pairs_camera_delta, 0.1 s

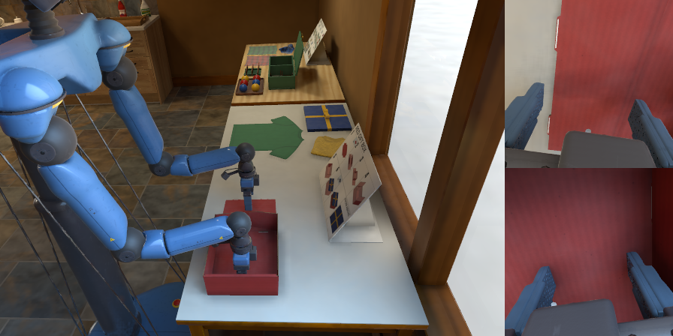R -26 351 1193, 6 82 56, -5 57 -82, 80. L -13 131 1477, 6 85 53, -5 53 -85, 94. Base. Camera 974, -6 -82 -56

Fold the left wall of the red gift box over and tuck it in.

R: position x=-2 y=+10 z=+3 rotation rx=+0.1 ry=-0.3 rz=+0.4 grip=+1 | L: position x=+2 y=+12 z=+6 rotation rx=+0.1 ry=-0.1 rz=+0.1 | base forward=+0 left=+0 turn_left=+0.0
